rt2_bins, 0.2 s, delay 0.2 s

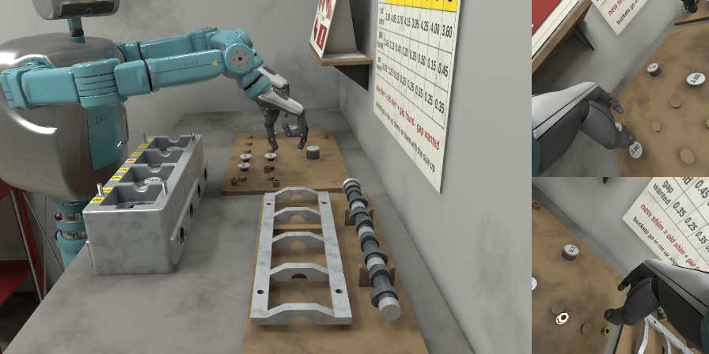R 727 -228 99, 1 0 -100, 99 13 1, 28, tips 15 17 125, 15 76 125, 7 43 74. L 657 65 99, 1 0 -100, -100 5 -1, 27, tips 15 -18 124, 16 -76 126, 6 -44 74. Base. Camera 853 -1232 430, -16 91 -38, 99 16 -4

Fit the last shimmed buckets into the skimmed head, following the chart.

0 128 128 128 128 128 128 181 128 128 128 128 128 128 128 128 128 128 128 128 128 128 128 183 128 128 128 128 128 128 128 128 128 129 142 129
